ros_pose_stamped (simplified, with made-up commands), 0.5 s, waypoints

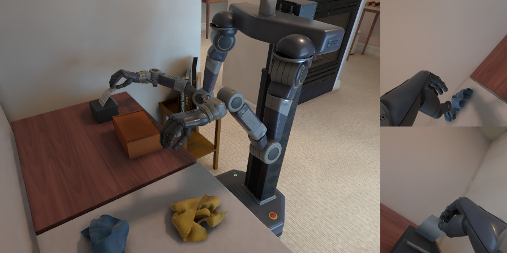R 567 -435 150, 88 8 -47, 47 5 88, 0, tips 15 42 124, 21 54 125, 4 54 125, -12 50 121, -27 50 109. L 544 228 237, 57 14 -81, -82 13 -56, 24, tips 15 -27 124, 21 -66 125, 4 -67 125, -12 -68 121, -27 -70 109. Base. Camera 786 837 748, -38 -74 -56, -89 46 0
right_pose: {position: {x: 0.5669, y: -0.4352, z: 0.1495}, orientation: {x: 0.577, y: 0.636, z: 0.379, w: 0.346}}
right_gripper: {position: 0.0000}
right_thumb: {thumb_x: 0.0153, thumb_y: 0.0420, thumb_z: 0.1240}
right_index: {index_x: 0.0205, index_y: 0.0536, index_z: 0.1254}
right_middle: {middle_x: 0.0037, middle_y: 0.0537, middle_z: 0.1255}
right_ring: {ring_x: -0.0119, ring_y: 0.0504, ring_z: 0.1214}
right_little: {little_x: -0.0272, little_y: 0.0503, little_z: 0.1094}
left_pose: {position: {x: 0.5439, y: 0.2280, z: 0.2367}, orientation: {x: -0.643, y: 0.700, z: -0.149, w: 0.271}}
left_gripper: {position: 0.0241}
left_thumb: {thumb_x: 0.0151, thumb_y: -0.0270, thumb_z: 0.1239}
left_index: {index_x: 0.0212, index_y: -0.0656, index_z: 0.1253}
left_middle: {middle_x: 0.0038, middle_y: -0.0665, middle_z: 0.1252}
left_ring: {ring_x: -0.0121, ring_y: -0.0675, ring_z: 0.1214}
left_little: {little_x: -0.0272, little_y: -0.0699, little_z: 0.1089}
base: {forward: 0.0000, left: 0.0000, turn_left: 0.000}

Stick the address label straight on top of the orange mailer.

right_pose: {position: {x: 0.5676, y: -0.4190, z: 0.1886}, orientation: {x: 0.574, y: 0.651, z: 0.369, w: 0.332}}
right_thumb: {thumb_x: 0.0161, thumb_y: 0.0483, thumb_z: 0.1217}
right_index: {index_x: 0.0202, index_y: 0.0497, index_z: 0.1238}
right_middle: {middle_x: 0.0039, middle_y: 0.0512, middle_z: 0.1244}
right_ring: {ring_x: -0.0125, ring_y: 0.0506, ring_z: 0.1216}
right_little: {little_x: -0.0272, little_y: 0.0502, little_z: 0.1094}
left_pose: {position: {x: 0.5442, y: 0.2281, z: 0.2361}, orientation: {x: -0.643, y: 0.701, z: -0.148, w: 0.270}}
left_gripper: {position: 0.0249}
left_thumb: {thumb_x: 0.0151, thumb_y: -0.0270, thumb_z: 0.1249}
left_index: {index_x: 0.0212, index_y: -0.0666, index_z: 0.1253}
left_middle: {middle_x: 0.0038, middle_y: -0.0675, middle_z: 0.1252}
left_ring: {ring_x: -0.0121, ring_y: -0.0674, ring_z: 0.1214}
left_little: {little_x: -0.0272, little_y: -0.0706, little_z: 0.1090}
base: {forward: 0.0001, left: -0.0002, turn_left: 0.000}
